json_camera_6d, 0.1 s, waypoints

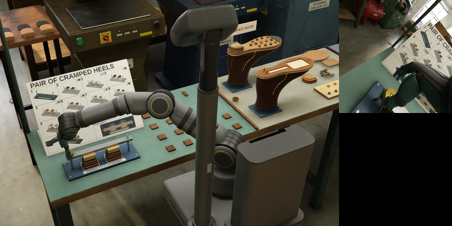R -387 136 1587, 2 81 58, -45 -51 73, 55, tips 11 3 104, 18 70 105, 4 71 105. Base. Camera 1133, -2 -81 -59
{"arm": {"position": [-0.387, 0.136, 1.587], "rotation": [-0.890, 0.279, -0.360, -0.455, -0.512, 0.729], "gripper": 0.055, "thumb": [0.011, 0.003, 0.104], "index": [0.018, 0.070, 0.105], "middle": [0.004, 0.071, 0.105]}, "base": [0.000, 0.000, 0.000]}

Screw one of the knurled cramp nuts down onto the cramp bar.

{"arm": {"position": [-0.396, 0.126, 1.602], "rotation": [-0.891, 0.276, -0.361, -0.455, -0.514, 0.727], "gripper": 0.041, "thumb": [0.014, 0.011, 0.104], "index": [0.018, 0.071, 0.105], "middle": [0.004, 0.070, 0.105]}, "base": [0.000, 0.001, 0.000]}
